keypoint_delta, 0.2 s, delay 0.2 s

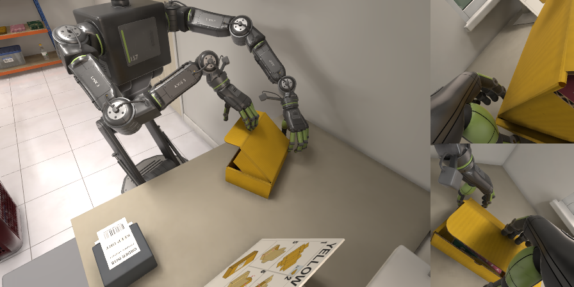R 85 476 640, 5 100 -3, 90 -5 -43, 87, tips 16 -3 125, 21 99 125, 4 101 125, -13 97 121, -28 95 107. L 285 594 647, 2 98 -18, -21 18 96, 60, tips 15 -6 124, 26 -75 126, 4 -87 125, -13 -88 122, -27 -90 109. Base. Camera 1460, 0 67 74, 100 0 0

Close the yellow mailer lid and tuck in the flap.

R518496492462482515472515516t500500500i500498501m501503500r500500501l500500500 L490517503499500507501499498t500500500i499490500m500499500r500500500l500500500 B500500501
